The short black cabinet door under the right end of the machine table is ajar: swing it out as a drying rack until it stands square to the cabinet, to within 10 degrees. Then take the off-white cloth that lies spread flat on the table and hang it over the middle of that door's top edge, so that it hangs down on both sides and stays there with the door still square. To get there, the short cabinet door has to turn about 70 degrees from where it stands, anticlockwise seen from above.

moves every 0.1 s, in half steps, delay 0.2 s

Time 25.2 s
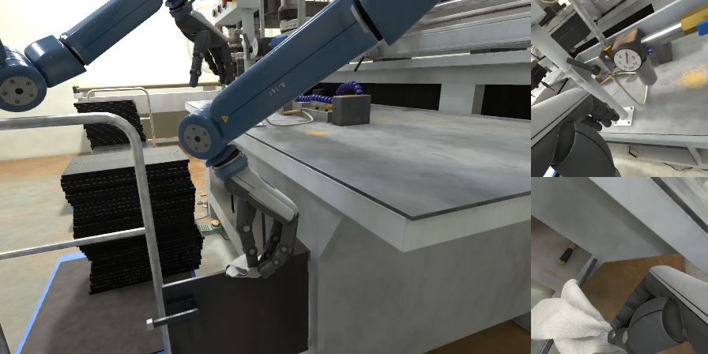C517 R494590391483598488596519519000t520556677i524575679m506571679r482570673l461573655e551461342 L460501509499600499443499418137t521515675i530352677m506351678r482350673l460353646e358495438

R500566502498502500500
R496566508498502500500
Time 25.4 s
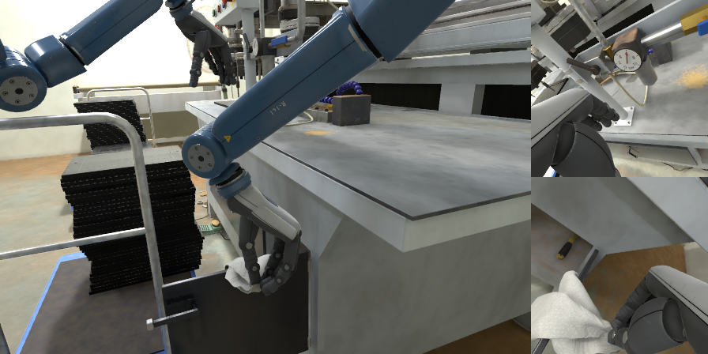C517 R495598390482598487596520519000t520556677i524575679m506571679r482570673l461573655e548465342 L460501509499600500443499418137t521515675i530352677m506351678r482350673l460353646e358495438

R495562512
R495552514500500500500
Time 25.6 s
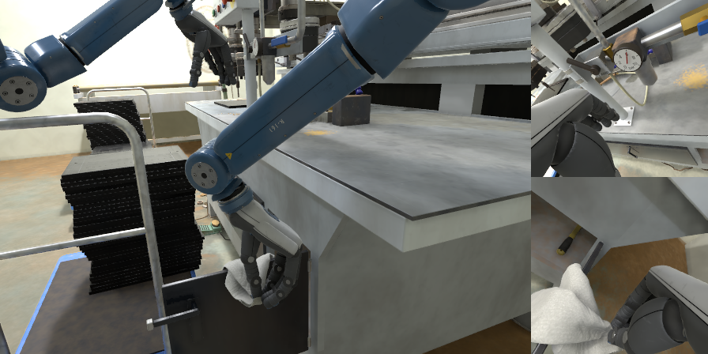C517 R495605391482597486596520518000t520556677i524575679m506571679r482570673l461573655e544470343 L460501509499600500443499418137t521515675i530352677m506351678r482350673l460353646e358495438

R495540512
R498520508
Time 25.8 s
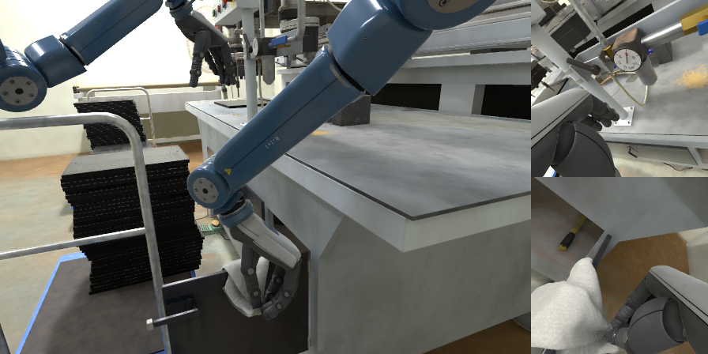C517 R494612392482597485596521517000t520556677i524575679m506571679r482570673l461573655e540473344 L460501509499600500443499418137t521515675i530352677m506351678r482350673l460353646e358495438

R498504502
hold
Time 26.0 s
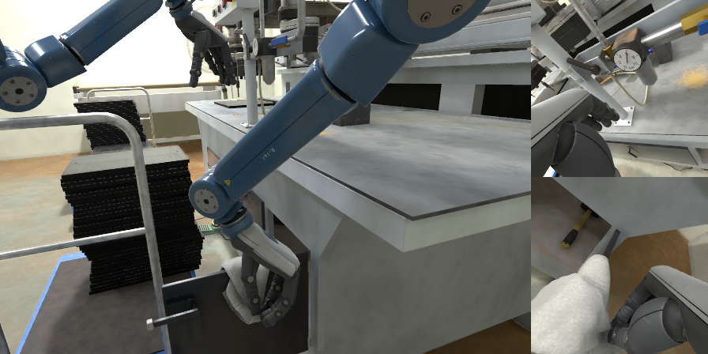C517 R494616394482597485596521517000t520556677i524575679m506571679r482570673l461573655e538475345 L460501509499600499443499418137t521515675i530352677m506351678r482350673l460353646e358495438

hold
hold
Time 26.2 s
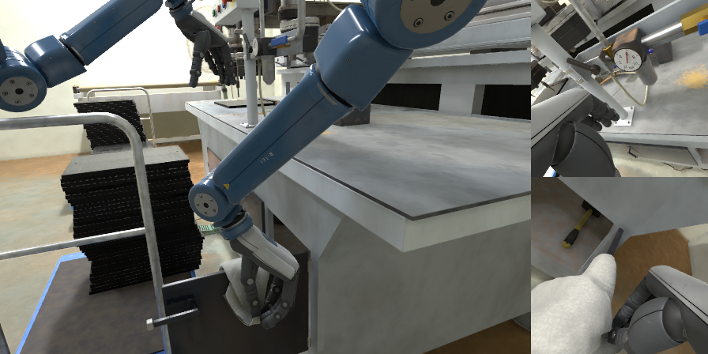C517 R493616394482597485596521517000t520556677i524575679m506571679r482570673l461573655e538475345 L460501509499600499443499418137t521515675i530352677m506351678r482350673l460353646e358495438

Rt506542481
Rt505534485i505480492m500492495r500503500l500503500
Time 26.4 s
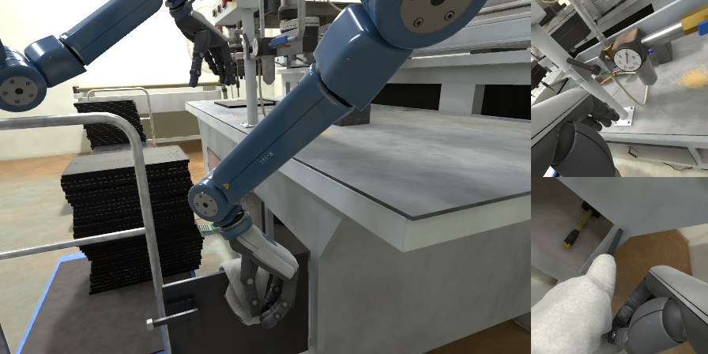C517 R493616394482597486596521517000t520556677i524575679m506571679r482570673l461573655e538475345 L460501509499600499443499418137t521515675i530352677m506351678r482350673l460353646e358495438

Rt503513494i506495497m500503498r500510500l500508500
Rt500495499i503508499m500513500l500513500
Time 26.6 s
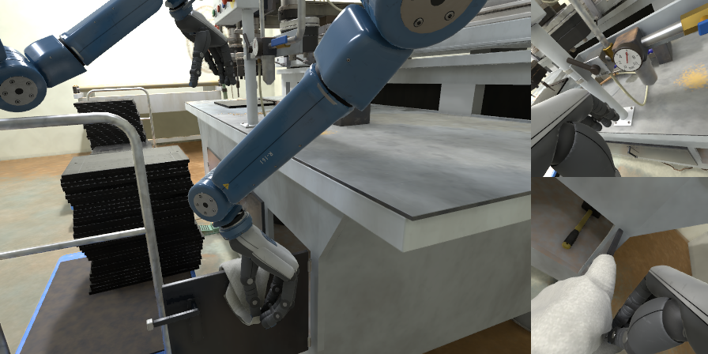C517 R493616394482597486596521517000t520556677i524575679m506571679r482570673l461573655e538475345 L460501509499600499443499418137t521515675i530352677m506351678r482350673l460353646e358495438

Rt498489500i500513500m500516501r500510499l500509500
Rt499486501i500510499m500512501r500508500l500509500
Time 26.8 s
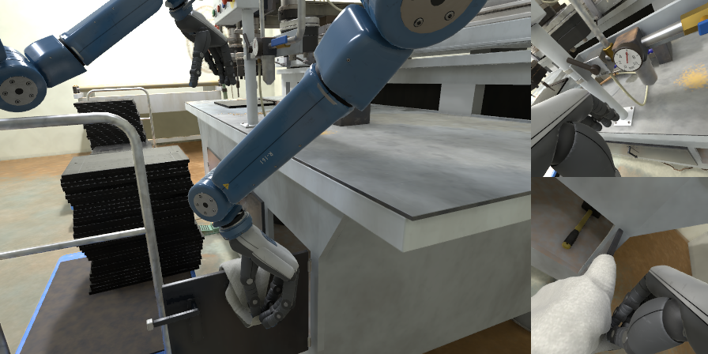C517 R493616394482597486596520517000t523558676i530577679m505573677r482577673l461578655e538475345 L460501509499600499443499418137t521515675i530352677m506351678r482350673l460353646e358495438

Rt500493501i500504500m500504500
Ri500499500
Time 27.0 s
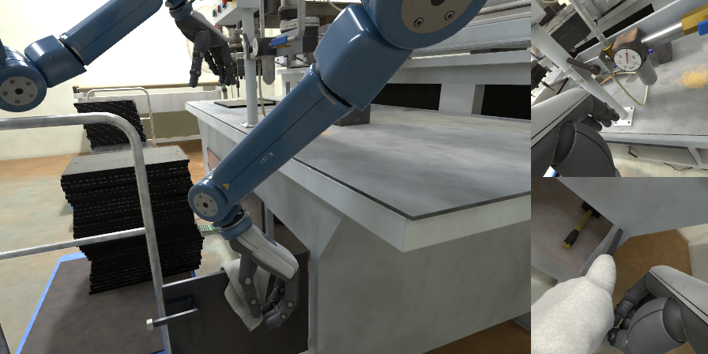C517 R493616394482597486596520517014t521550676i530586679m505584678r482582672l461585655e538475345 L460501509499600499443499418137t521515675i530352677m506351678r482350673l460353646e358495438

Rt500499500i500500501m500501500r500503500l500502500
R501492490t500496500i500504500m500505500r500506500l500505500
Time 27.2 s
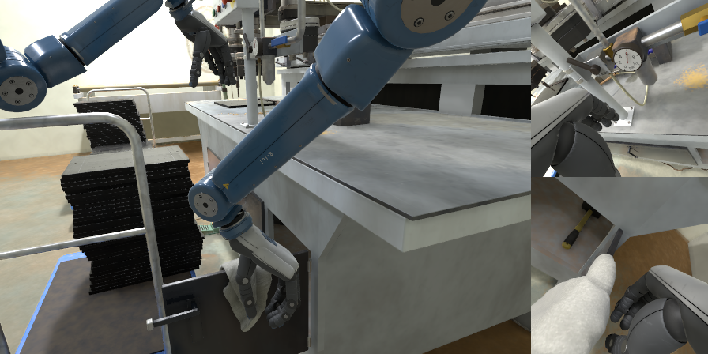C517 R493616394482597486596520517020t521546677i530587678m506587678r482586673l461589655e538475345 L460501509499600499443499418137t521515675i530352677m506351678r482350673l460353646e358495438

R503484480t499500500i500500499m500501500r500501500l500501500
R504472472t500498500i500502499m500502500r500502500l500503500
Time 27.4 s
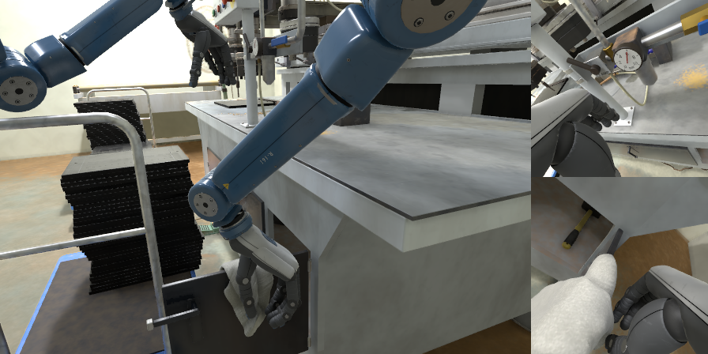C517 R493616394482597486596521517021t521545677i530587679m505587678r482588673l461590655e539475344 L460501509499600499443499418137t521515675i530352677m506351678r482350673l460353646e358495438

R500462468i500501500l500501500
R496448464t500495500i500505500m500505500r500505500l500505500
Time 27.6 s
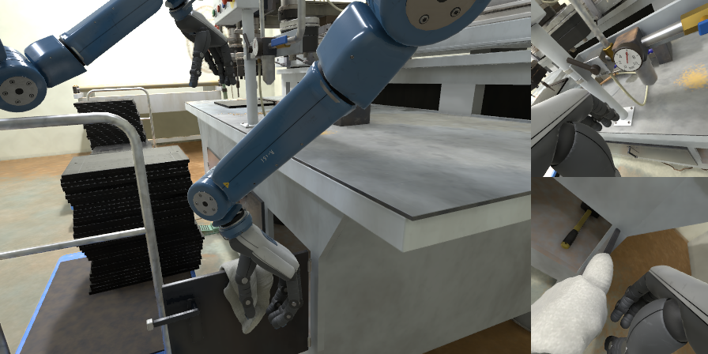C517 R494614391482597486596520517023t521544677i530588678m506589678r482589673l460592655e541473343 L460501509500600499443499418137t521515675i530352677m506351678r482350673l460353646e358495438

R496434462t500499500i500501500m500501500r500501500l500501500
R494426464t500497500i500503500m500503500r500503500l500503500
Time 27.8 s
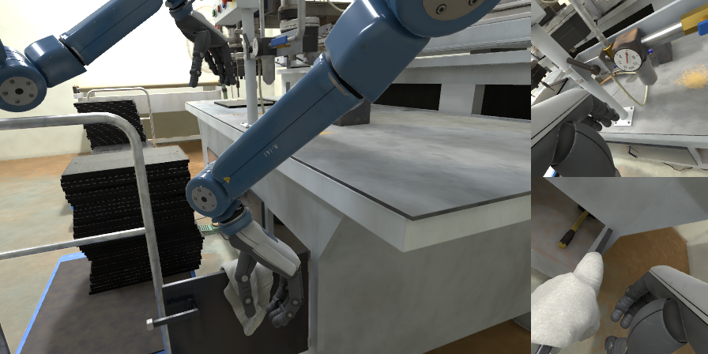C517 R494609388482597486596520517026t521543677i530590678m505590678r482591673l460594655e545470341 L460501509500600499443499418137t521515675i530352677m506351678r482350673l460353646e358495438

R492426465t500499500i500501500m500501500r500501500l500501500
R494432470t500495500i500505500m500504500r500505500l500504500
